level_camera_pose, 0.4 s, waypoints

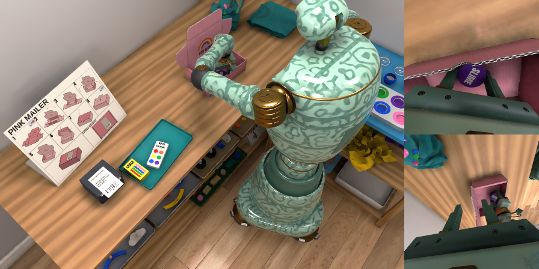R 147 1094 1397, -23 95 -21, 69 1 -73, 45. L 93 1322 1187, 0 100 0, -95 -1 -32, 56. Base. Camera 1341, 0 84 54, 100 0 0
R537773599477595479569501427045 L523831547500600500405499468056 B500500500

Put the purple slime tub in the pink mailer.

R537774599 L523831547500600500405499468066
